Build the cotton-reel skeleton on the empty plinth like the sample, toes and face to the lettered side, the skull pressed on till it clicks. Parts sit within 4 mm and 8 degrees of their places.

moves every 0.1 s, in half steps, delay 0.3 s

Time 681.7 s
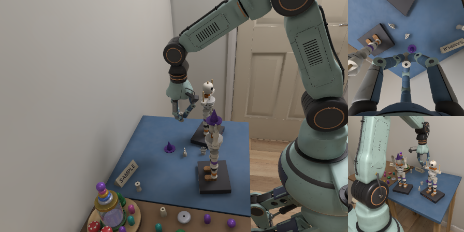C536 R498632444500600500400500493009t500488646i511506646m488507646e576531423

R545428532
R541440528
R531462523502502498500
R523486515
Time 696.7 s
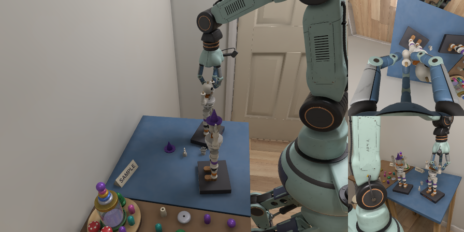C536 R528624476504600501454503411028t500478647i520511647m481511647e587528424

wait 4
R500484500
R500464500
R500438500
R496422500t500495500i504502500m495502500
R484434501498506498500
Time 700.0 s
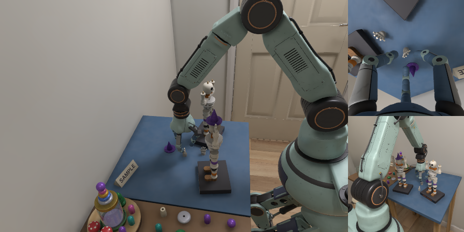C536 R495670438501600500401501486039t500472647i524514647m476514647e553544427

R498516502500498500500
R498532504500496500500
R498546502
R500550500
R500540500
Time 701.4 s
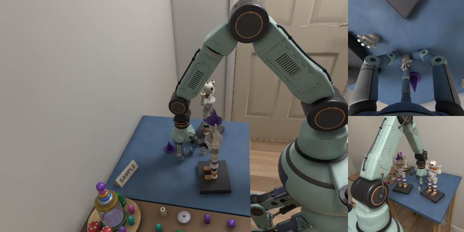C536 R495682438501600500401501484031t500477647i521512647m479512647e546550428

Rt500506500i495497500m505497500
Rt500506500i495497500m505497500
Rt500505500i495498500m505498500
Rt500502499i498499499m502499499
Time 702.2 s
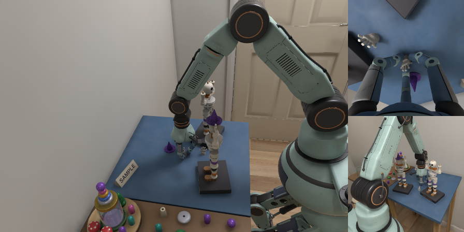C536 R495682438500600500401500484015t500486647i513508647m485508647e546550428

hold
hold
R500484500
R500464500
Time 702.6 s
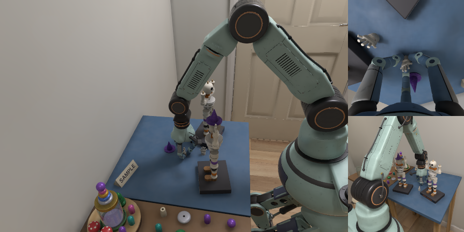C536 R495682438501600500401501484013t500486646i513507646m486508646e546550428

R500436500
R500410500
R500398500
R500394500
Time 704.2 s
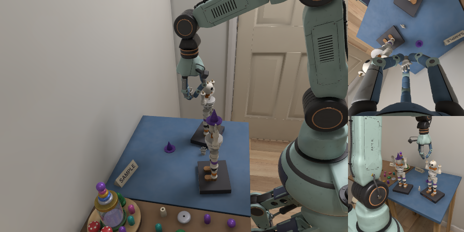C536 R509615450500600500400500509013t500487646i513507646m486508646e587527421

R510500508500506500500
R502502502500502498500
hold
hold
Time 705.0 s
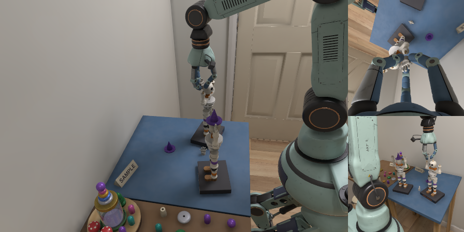C536 R516614456501600500402501522013t500487646i513507646m486508646e590527420

hold
R500500498500496500500
R502500498500490500500
R502502496502488500500
R502502496502488500500
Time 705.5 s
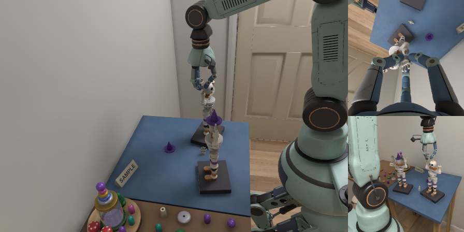C536 R516614456501600500402501521013t500487646i513507646m486508646e590527420

R502502496502486500500
R502502496500486498500
R504502494500488498500
R502504494502488500500
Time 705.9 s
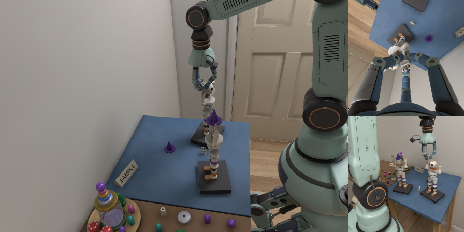C536 R516614456501600501401501512013t500487646i513507646m486508646e591526419

R502508496502492500500
R502514498500496500500
R500516500
R500514502
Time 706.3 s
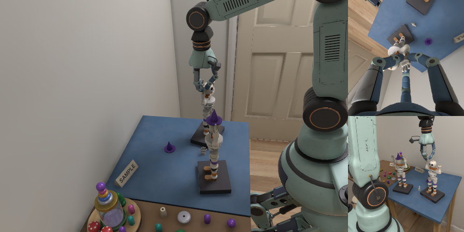C536 R517615454502600502400502503013t500487646i513507646m486508646e592526419

R500512500
R500508500
R500504500
hold
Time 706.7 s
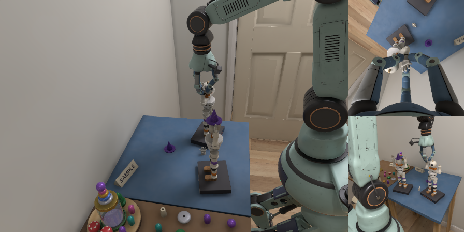C536 R517618454502600502400502502013t500487646i513507646m486508646e591526420

hold
Rt500503498i496498498m504497498
Rt500501499i499499499m501499499
Rt500499500i501501500m499501500
Rt500497500i503502500m497502500
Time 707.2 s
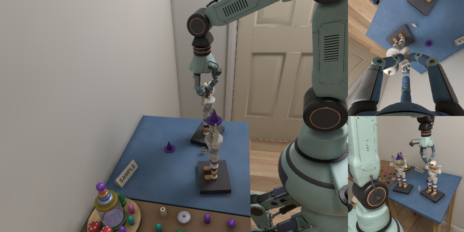C536 R517619454502600502400502502013t500487646i513507646m486508646e591526420

Rt500495500i504502500m496503500
Rt500487500i510506500m490506500
Rt500489500i508505500m493504500
Rt500493500
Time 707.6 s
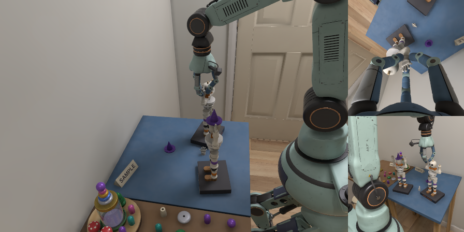C536 R517619454502600502400502502018t500484646i515508646m484509646e591526420

hold
hold
hold
hold
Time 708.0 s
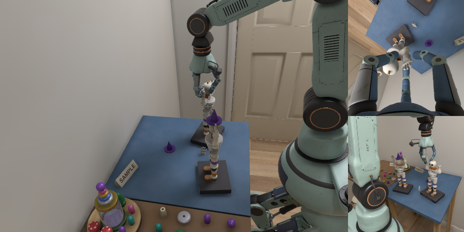C536 R517619454502600502400502502038t500473646i523513646m477514646e591526420

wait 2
R500484500
R500464500
R500438500
R496420500500502500500t500499500i501501500m499500500
R488430500500506500500
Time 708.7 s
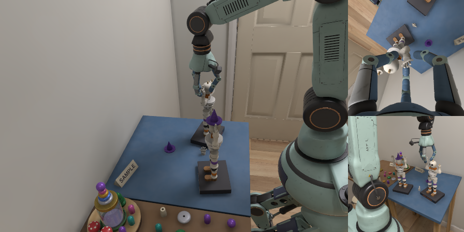C536 R517615454502600502400502502038t500473646i523513646m477514646e592526419

R476456499500514500500
R458492500502522500500
R444524500502530500500
R436544499502534500500
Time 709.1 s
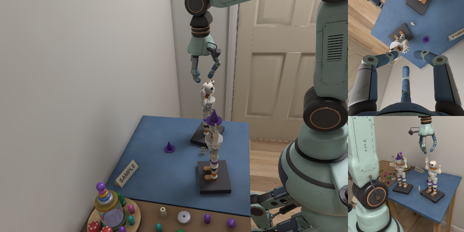C536 R514601454502600502400502508040t500472646i524514646m476514646e592526419

R434550499502536502500
R434550499502536502500
R436550501502538502500
R438550499502536504500
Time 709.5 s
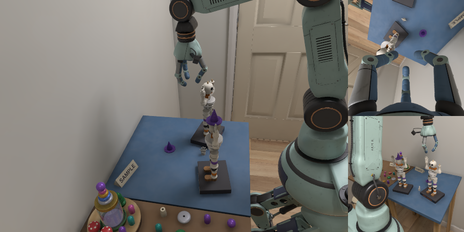C536 R501609454503600504405501532040t500472646i524514646m476514647e580529423

R442550498502536504500
R452550496502536502500
R460550496502536502500
R470550493502536502500
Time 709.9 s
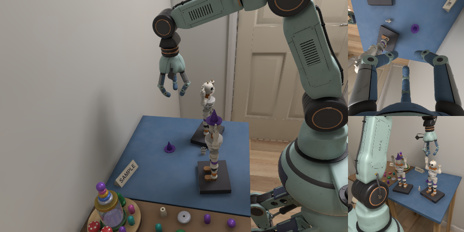C536 R487620454503600505418500557040t500472646i524514646m476514647e566535427

R480550493502536502500
R492550490504536502500
R502550488504536502500
R512550488502536502500
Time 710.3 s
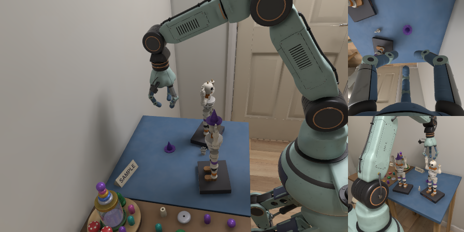C536 R480631453504600505437498577040t500472646i524514646m476514647e558541428

R521548487502536502500
R531548485502536502500
R541550482502536502500
R549550482502536502500
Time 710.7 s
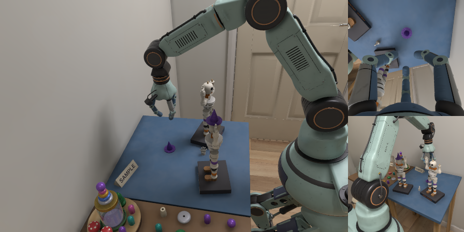C536 R483642450504600507460495592040t500472646i524514646m476514647e556542428

R557550480502536502500
R561550480502536502500
R563550479502536500500
R563550479502538500500
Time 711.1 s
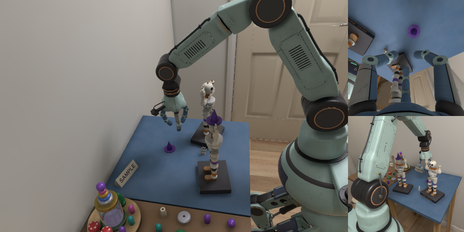C536 R493653446505600507487493599040t500472646i524514646m476514647e559539426

R561548480502536502500
R557544482502532502500
R547538484500528500500
R534526489500520500500
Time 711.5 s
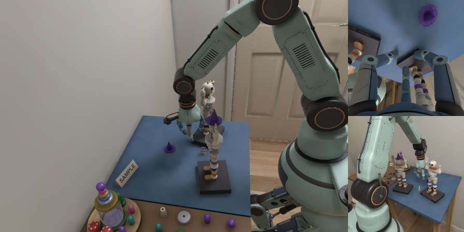C536 R507664442506600508515492599040t500472646i524514646m476514647e562538425

R520516493500512500500
R510508498
hold
hold
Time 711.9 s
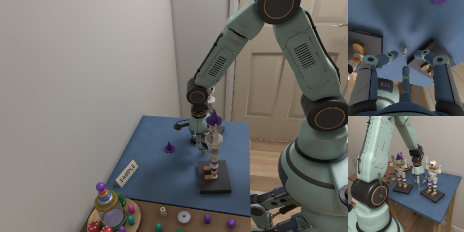C536 R515670439506600507530491595040t500472646i524514646m476514647e562538425

hold
hold
R498514500500502500500
R498532500
R498544500
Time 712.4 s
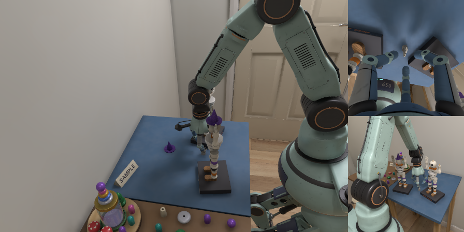C536 R515670439506600507531491595040t500472646i524514646m476514647e562538425

R500546500
R500538500
R500524500
R500510500
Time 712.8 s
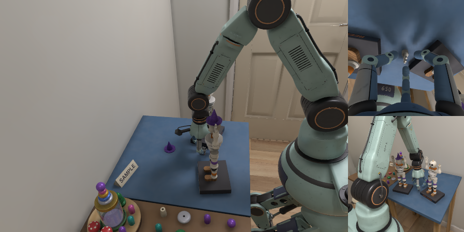C536 R515679439507600507531491595040t500472646i524514646m476514647e555542426

hold
R500502500t500504500i496497500m504498500
hold
Rm504498500
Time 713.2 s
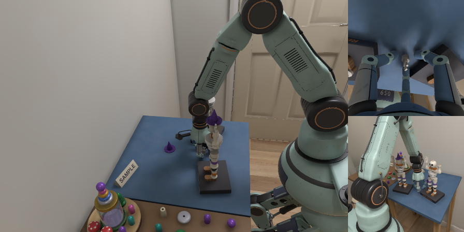C536 R515682439506600507531492595040t500472646i524514646m476514647e553544426

Rt500504500i496498500m504498500
Ri496498500m504498500
Rt500504500i496498500m504498500
Rt500504501i496498500m504497500
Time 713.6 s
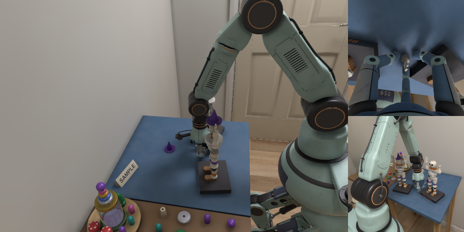C536 R515682439506600507531492595030t500477646i520512646m480512647e553544426

Ri496498500m504497500
Rt500504500i496498500m504497500
Rt500505500i496497500m505498500
Rt500505500i496497500m505498500
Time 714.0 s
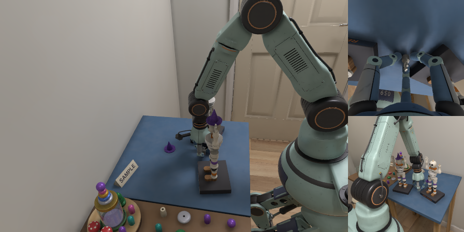C536 R515682439506600507531492595020t500481647i516509647m484509647e553544426

Rt500502499i497498498m503498498
Rt500503498i494497496m506496496
Ri494497496
Rt500503498m504498498
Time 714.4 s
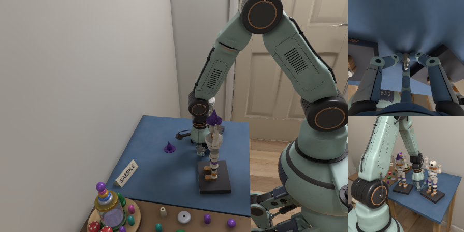C536 R515682439506600507531492595015t500484647i514508647m488507647e553544426

hold
hold
R500486500
R496466504
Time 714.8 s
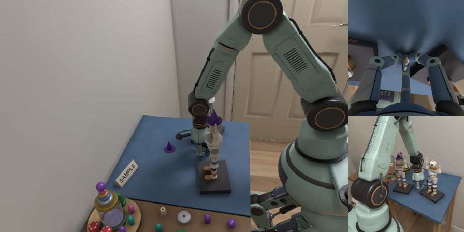C536 R515682439506600507531491595013t500484646i513508646m488506646e553544426

R485444515500494500500
R469428527502486498500
R454428542502480498500
R442438552500474498500
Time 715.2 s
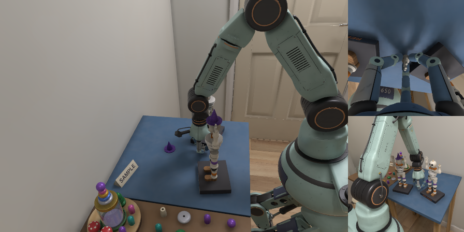C536 R513675440506600507530491595013t500484646i513508646m488506646e557541426

R434442557500472500500i496497498
R432444559500472500500
R436444559500470498500
R442442558502468498500
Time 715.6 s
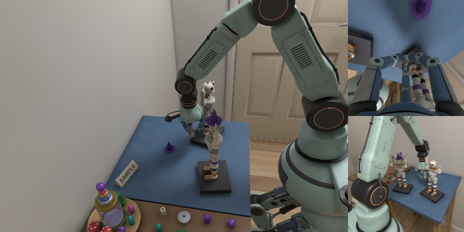C536 R501660451506599509512491599013t500484646i513508646m488506646e560539428

R456436558502468500500
R472434553502466500500
R492432546502464500500
R512432540502464500500
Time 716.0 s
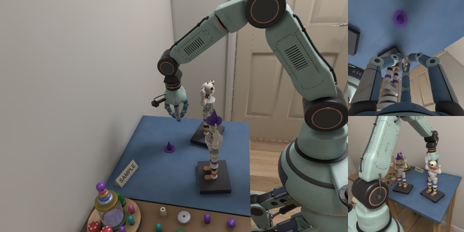C536 R489647464505599510489491599014t500484646i513507646m488506646e557542432

R533432533500466500500
R553434526500466498500
R571436519502468498500
R581440513502468498500
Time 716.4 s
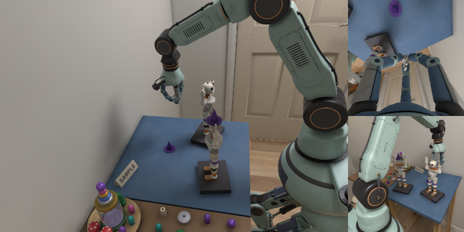C536 R491632473502599511463490592014t500484646i513507646m488506646e564538432

R586442509500470498500
R586444507500472498500
R582448507500474498500
R574454507500476496500
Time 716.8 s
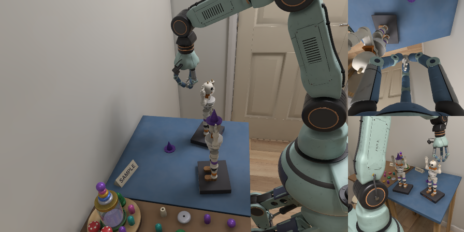C536 R508619476500599512442490581014t500484646i513507646m488506646e580530426

R560474506500480498500
R544496502500486498500
R526512501502492498500
R510520502
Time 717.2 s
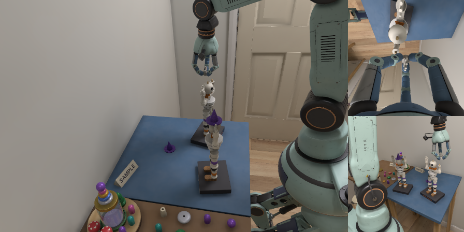C536 R524610477498599512428491569014t500484646i513507646m488506646e593526419

R500514502500500498500
R500506500
hold
R500500500
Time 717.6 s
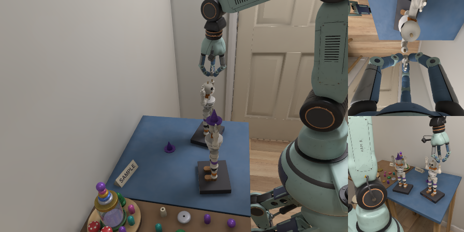C536 R528612477499599512425491566014t500484646i513507646m488506646e594526418

hold
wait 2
R500500500496502500500
R500502498492504500500i496496498m503498499
R498502498490504500500
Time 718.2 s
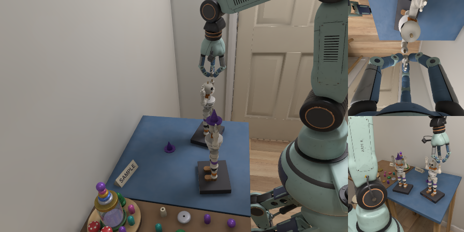C536 R528613477499599512425491566014t500484646i513507646m488506646e594526418

R498502498490504500500
R500502498490506500500
R500502498490506500500
R500504498490506500500
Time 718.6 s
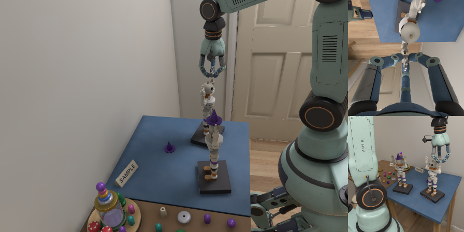C536 R528613477499600506427495568014t500484646i513507646m488506646e592526419

R500506498490504500500
R500510498
R500512500
R500514500
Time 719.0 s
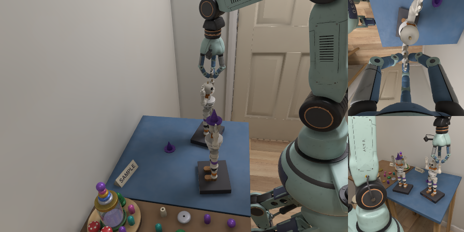C536 R528614476499600499430500572014t500484646i513507646m488506646e590527421

R500514500
R500510500
R500508500
hold
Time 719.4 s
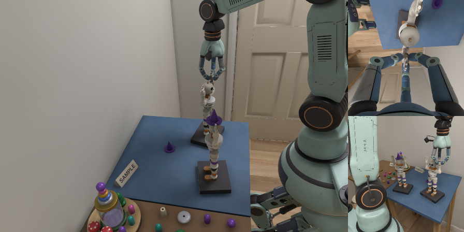C536 R528616476499600497430501572014t500484646i513507646m488506646e589527422

hold
R500502500
hold
hold
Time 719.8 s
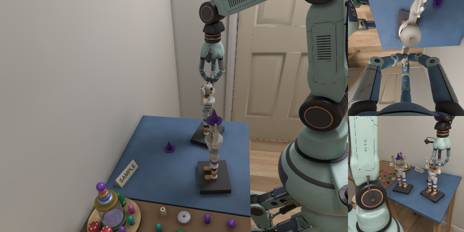C536 R528618476499600497430501572013t500484646i513507646m488506646e589527422

R498502500
R496502500
hold
Ri497498499m502498499
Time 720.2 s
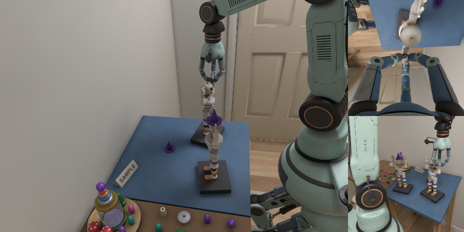C536 R528618476499600497430501572013t500484646i513507646m488506646e589527422

Rt500501500i499499500m501499500
Rt500499500i501500500m499501500
Rt500497500i503501500m497502500
Rt500495500i505502500m496503500
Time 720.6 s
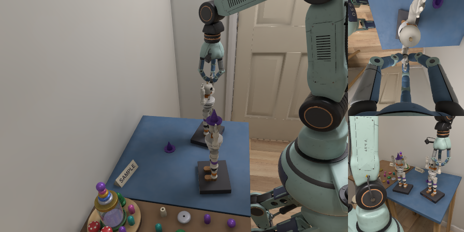C536 R527618476499600497430501572014t500484646i513507646m488506646e589527422

R500500500t500490500i509505500m490506500
Rt500493500m492505500
Ri505504500
hold
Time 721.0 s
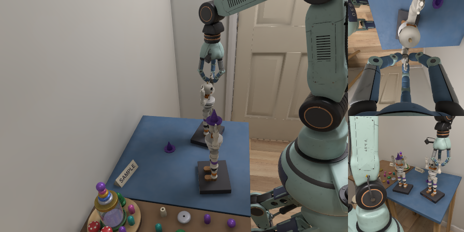C536 R527618476499600497430501572021t500480646i516508646m484508647e589527422

hold
hold
hold
hold
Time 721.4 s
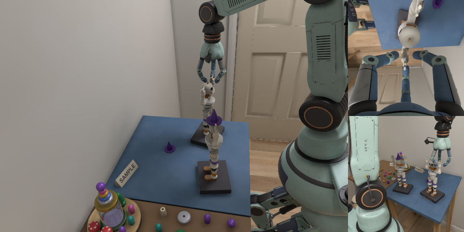C536 R527618476499600497430501572036t500474646i522513646m477513647e589527422

hold
R500484500
R500466498502500502500t500493500i506504500m494504500
R502452494510498506500t500490500i509505500m492505500
R504442490520496511500
R505438486527494513500
R505440484529492515500
